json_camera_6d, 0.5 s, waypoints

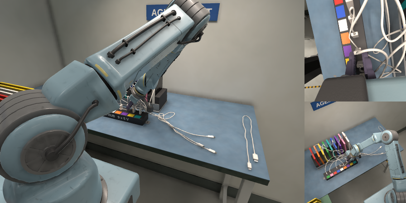R -114 24 845, -52 64 57, 38 -42 82, 14. Camera 1271, 0 -89 -45
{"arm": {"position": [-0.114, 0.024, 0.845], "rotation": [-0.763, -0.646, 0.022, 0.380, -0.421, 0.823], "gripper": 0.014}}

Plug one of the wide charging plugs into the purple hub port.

{"arm": {"position": [-0.114, 0.035, 0.850], "rotation": [-0.764, -0.645, 0.023, 0.380, -0.421, 0.824], "gripper": 0.000}}
